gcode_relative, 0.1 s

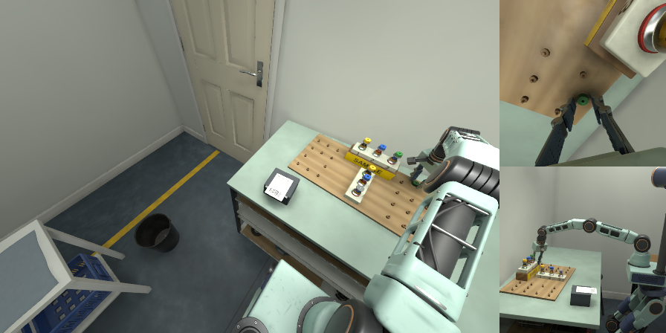R 775 -173 40, 21 -22 -95, 72 69 0, 35. Base. Camera -20 181 673, 50 38 -78, 61 -80 0

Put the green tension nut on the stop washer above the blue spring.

G91 G1 X-0.2 Y0.1 Z-0.6
